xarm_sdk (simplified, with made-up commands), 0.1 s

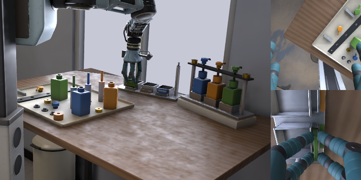R 568 -354 57, 0 0 -100, -92 39 0, 1, tips 18 -9 131, 19 9 131, -19 9 131, -19 -9 131. L 472 144 355, 0 0 -100, 0 -100 0, 112, tips 19 66 131, 19 -66 131, -19 -66 131, -19 66 131. Base. Camera -1052 -500 478, 96 8 -28, 9 -99 6
right.set_servo_cartesian([568.4, -353.6, 57.2, 179.9, 0.0, -113.2])
right.set_gripper_position(9)
right.move_thumb(18.3, -8.8, 131.0)
right.move_index(18.6, 8.6, 131.4)
right.move_middle(-18.6, 8.8, 131.0)
right.move_ring(-18.6, -8.9, 130.8)
left.set_servo_cartesian([471.8, 144.4, 355.4, -180.0, 0.1, 0.0])
left.set_gripper_position(850)
left.move_thumb(18.6, 66.1, 131.0)
left.move_index(18.6, -66.1, 131.0)
left.move_middle(-18.6, -66.1, 131.0)
left.move_ring(-18.6, 66.1, 131.0)
base.move(0.0, 0.0, 0.0)

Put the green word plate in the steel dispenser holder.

right.set_servo_cartesian([568.7, -353.7, 54.0, 180.0, 0.1, -113.1])
right.set_gripper_position(0)
right.move_thumb(18.3, -2.3, 128.9)
right.move_index(18.6, -2.6, 126.6)
right.move_middle(-18.6, -1.2, 126.9)
right.move_ring(-18.6, 0.4, 126.9)
left.set_servo_cartesian([471.8, 144.5, 355.4, -180.0, 0.1, 0.0])
base.move(0.1, 0.0, 0.0)
